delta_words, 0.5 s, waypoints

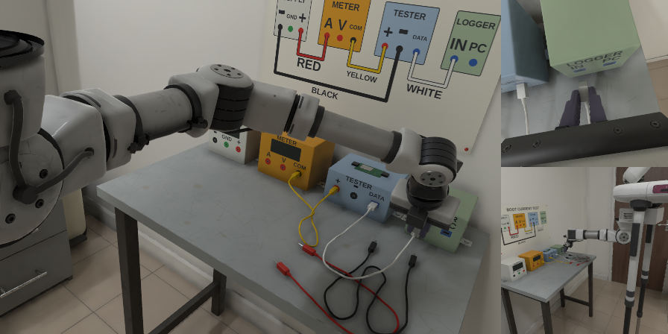R 387 448 652, 29 87 40, 80 1 -60, 15. Base. Camera 500, 4 46 89, 100 -9 0

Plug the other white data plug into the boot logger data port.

R right 3 up 1 away 5 tipaway 0 close 15 B500500500
